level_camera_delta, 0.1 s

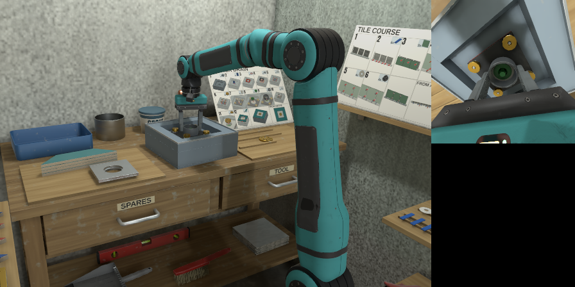R -79 422 1349, 0 100 0, -97 0 -25, 58. Camera 517, 1 34 94, 100 -3 0

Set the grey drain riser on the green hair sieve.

R501501501500500500491
